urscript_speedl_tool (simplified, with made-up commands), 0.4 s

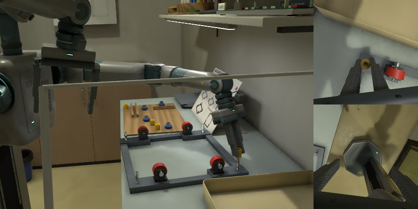R -257 239 778, -20 98 3, -91 -18 -36, 128. L 286 498 1016, 22 93 -30, -80 0 -59, 21. Base. Camera 594, -1 29 96, 100 3 0

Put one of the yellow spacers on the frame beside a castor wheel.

right: speedl(in_tool([-0.001, 0.001, 0.000, 0.00, 0.00, 0.00]), a=5)
right: rq_move(0)
left: speedl(in_tool([-0.017, 0.000, 0.039, 0.00, 0.00, 0.00]), a=5)
left: rq_move(255)
set_base([0.000, 0.000, 0.000])
